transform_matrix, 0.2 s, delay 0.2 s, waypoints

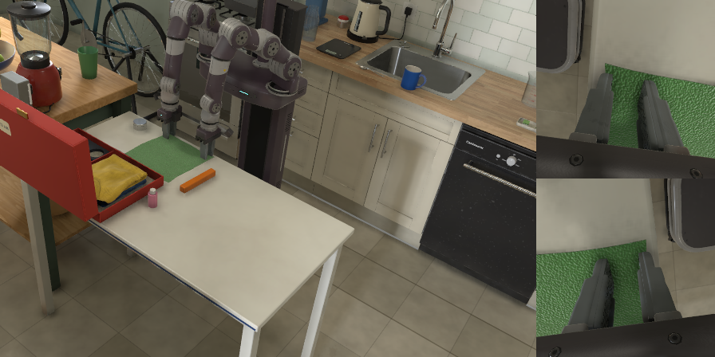R 405 -98 814, 0 0 -100, -100 -1 0, 26. L 403 106 814, 1 0 -100, 100 1 1, 26. Base. Camera 1836 1296 2048, -69 -43 -58, -60 79 12
right matrix: 0.006 -1.000 -0.003 0.405 -1.000 -0.006 -0.004 -0.098 0.004 0.003 -1.000 0.814; gripper: 0.026
left matrix: -0.010 1.000 0.011 0.403 1.000 0.010 -0.004 0.106 -0.004 0.011 -1.000 0.814; gripper: 0.026
base: 0.000 0.000 0.000

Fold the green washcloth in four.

right matrix: 0.007 -1.000 -0.008 0.406 -1.000 -0.007 -0.003 -0.098 0.003 0.008 -1.000 0.811; gripper: 0.020
left matrix: -0.014 1.000 0.005 0.403 1.000 0.014 0.000 0.106 0.000 0.005 -1.000 0.811; gripper: 0.020
base: -0.001 0.000 0.000
